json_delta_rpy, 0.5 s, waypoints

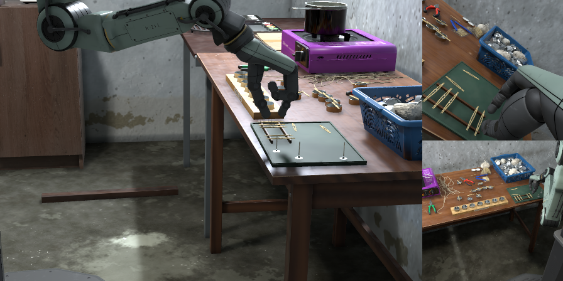R 550 -212 78, 8 0 -100, 99 -8 8, 5, tips 19 39 149, 21 73 150, 8 53 89, -13 48 80. Camera 128 -1586 480, 19 93 -31, 98 -20 1

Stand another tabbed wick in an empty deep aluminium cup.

{"arm": {"position": {"x": -8.5, "y": -61.6, "z": -4.0}, "rotation": {"roll": -0.4, "pitch": -0.3, "yaw": -0.5}, "thumb": {"thumb_x": 0.0, "thumb_y": -0.2, "thumb_z": 0.0}, "index": {"index_x": -0.6, "index_y": 0.1, "index_z": 0.1}, "middle": {"middle_x": 0.0, "middle_y": 0.0, "middle_z": -0.7}, "ring": {"ring_x": 0.0, "ring_y": 0.0, "ring_z": -0.6}}}
